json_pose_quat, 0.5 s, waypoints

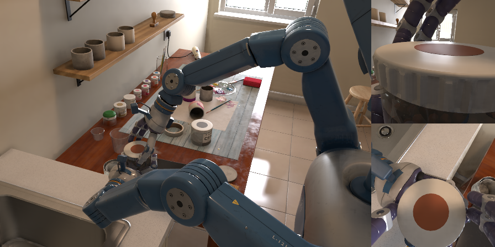R 626 -128 279, 41 28 -87, 56 -83 0, 85, tips 0 -52 145, 12 51 147, -12 50 146. L 631 -168 230, 0 -100 0, -100 0 0, 32, tips 0 38 143, 12 -10 145, -12 -11 145. Camera 293 522 832, 24 -81 -53, -95 -32 5
{"right": {"position": [0.626, -0.128, 0.279], "rotation": [0.077, -0.924, -0.284, -0.245], "gripper": 0.085, "thumb": [0.000, -0.052, 0.145], "index": [0.012, 0.051, 0.147], "middle": [-0.012, 0.050, 0.146]}, "left": {"position": [0.631, -0.168, 0.230], "rotation": [0.500, 0.499, -0.500, 0.501], "gripper": 0.032, "thumb": [0.000, 0.038, 0.143], "index": [0.012, -0.010, 0.145], "middle": [-0.012, -0.011, 0.145]}}

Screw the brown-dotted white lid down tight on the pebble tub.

{"right": {"position": [0.625, -0.127, 0.276], "rotation": [0.073, -0.924, -0.284, -0.246], "gripper": 0.058, "thumb": [0.000, -0.036, 0.145], "index": [0.012, 0.035, 0.146], "middle": [-0.012, 0.033, 0.146]}, "left": {"rotation": [0.499, 0.499, -0.501, 0.501], "gripper": 0.017, "thumb": [0.000, 0.019, 0.142], "index": [0.012, 0.009, 0.138], "middle": [-0.012, 0.011, 0.136]}}
